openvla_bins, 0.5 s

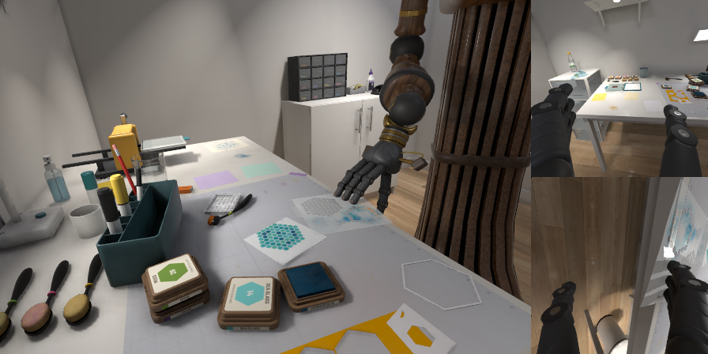R 234 59 651, -39 92 5, -75 -28 -60, 126, tips 0 -75 145, 23 75 146, 0 75 146, -23 74 146. L 643 -57 81, -83 32 -45, -51 -11 86, 126, tips 0 76 145, 23 -74 147, 0 -74 147, -23 -74 147. Camera 1043, -7 -93 -37

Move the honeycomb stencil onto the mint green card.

126 113 123 124 123 134 231 128 138 128 128 130 128 128 130 128 128 129 128 128 128 128 128 128 128 255 128 128 128 128 128 128 128 128 128 128 128 128
